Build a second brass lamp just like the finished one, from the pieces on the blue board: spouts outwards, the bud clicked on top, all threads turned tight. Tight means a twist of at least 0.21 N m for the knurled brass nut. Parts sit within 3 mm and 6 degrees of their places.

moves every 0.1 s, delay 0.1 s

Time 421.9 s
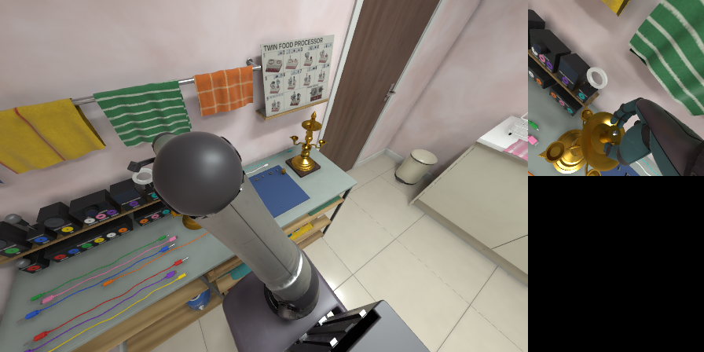C547 R408626368500600500434500575034t516522625i524571625m506571625r490540566l479539559e478536287

hold
hold
Rt499506500i500495500m500495500
hold
Rt500506500i500495500m500495500
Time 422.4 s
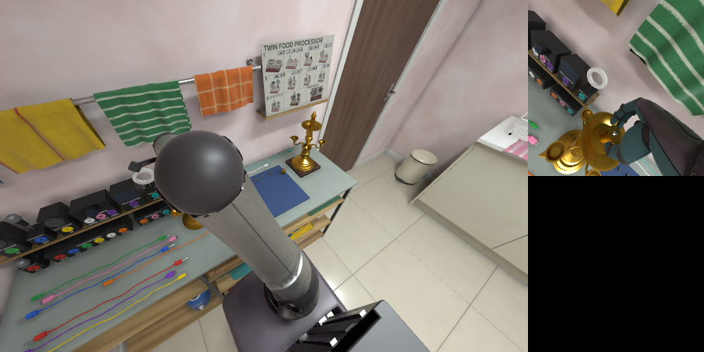C547 R408626368500600500434500575029t515524625i524568625m506569625r490540566l479539559e479536288

Ri500495500m501500500
Rt500504499i499499500m500499500
Rt501511497i499496499m500495498r500500498l500500499
Rt501514496i499495498m499493497r500500497l501500497
Ri499494498
R501499500500506500500t501513497i499493498m500493498r500500497
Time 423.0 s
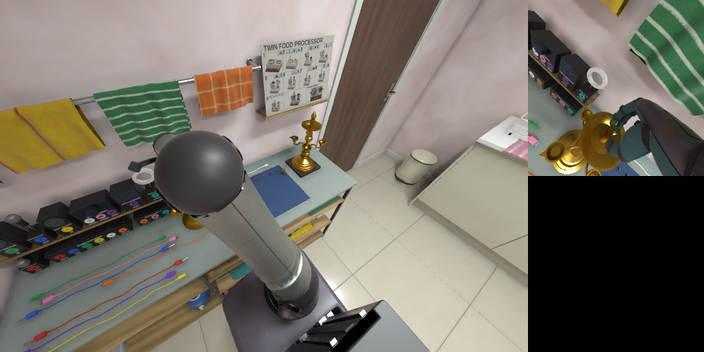C547 R408626368500600500434500575023t515528624i524566625m506567625r490540564l479539558e479536288

R502500500500521500500r500500497l501500498
R502500500500537500500l501500498
R502500500500552499500r500500497l500500498e441535447
R502499500500563499500t501514496m500493498l500500498
